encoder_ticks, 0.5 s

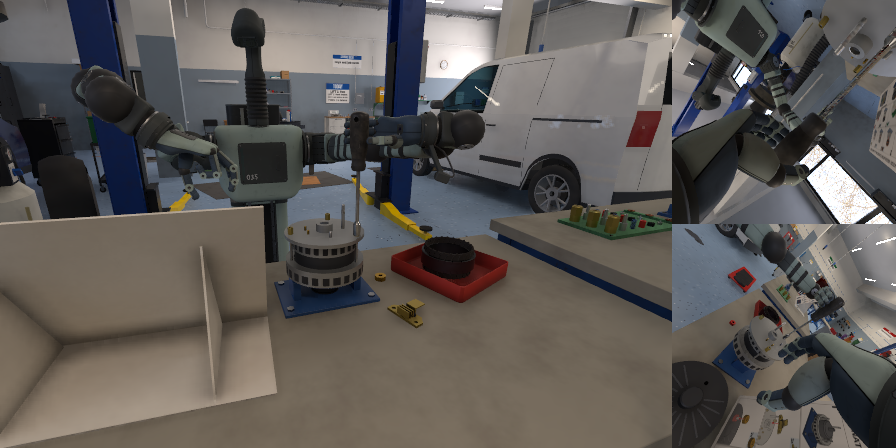R joints 135 35 43 77 8 -62 -83, 551 -140 242, 3 21 -98, 11 97 22, 53, tips 13 7 104, 20 72 105, 6 72 106, -8 34 55. L joints 97 16 98 12 -14 -111 -156, 617 120 330, 35 -94 -1, 94 35 0, 47, tips 13 -10 104, 17 -69 105, 3 -69 105, -10 -72 103. Torso joints 621. Base. Camera 1192 -116 384, -90 30 -33, 31 95 1
3584,2447,2534,2923,2144,1344,1100,53,13,7,104,20,72,105,6,72,106,-8,34,55,3150,2232,3160,2189,1883,782,277,47,13,-10,104,17,-69,105,3,-69,105,-10,-72,103,621,0,0,2048

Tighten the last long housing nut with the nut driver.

3584,2446,2534,2923,2144,1344,1100,53,13,7,104,20,73,105,5,72,105,-9,34,55,3121,2274,3182,2279,1712,840,435,46,12,-10,105,17,-69,105,3,-69,105,-10,-69,102,621,0,0,2048
